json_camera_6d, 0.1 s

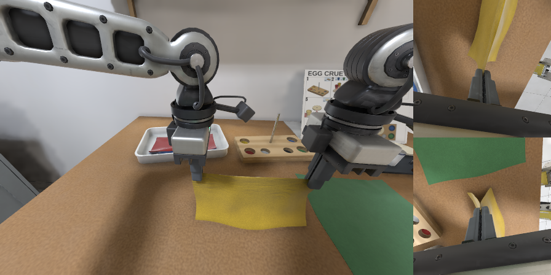R 210 85 270, -1 85 53, -10 52 -85, 2. L -19 75 290, 0 85 52, -10 52 -85, 2. Base. Head -7 31. Camera 326, 0 -85 -52
{"right": {"position": [0.210, 0.085, 0.270], "rotation": [0.995, 0.059, -0.083, -0.102, 0.522, -0.847], "gripper": 0.002}, "left": {"position": [-0.019, 0.075, 0.290], "rotation": [0.995, 0.048, -0.084, -0.096, 0.522, -0.847], "gripper": 0.002}, "base": [0.000, 0.000, 0.000], "head": [-0.121, 0.550]}

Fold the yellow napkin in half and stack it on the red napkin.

{"right": {"position": [0.205, 0.064, 0.264], "rotation": [0.995, 0.057, -0.080, -0.098, 0.522, -0.847], "gripper": 0.004}, "left": {"position": [-0.024, 0.055, 0.283], "rotation": [0.995, 0.049, -0.083, -0.096, 0.521, -0.848], "gripper": 0.004}, "base": [0.000, 0.000, 0.000], "head": [-0.120, 0.550]}
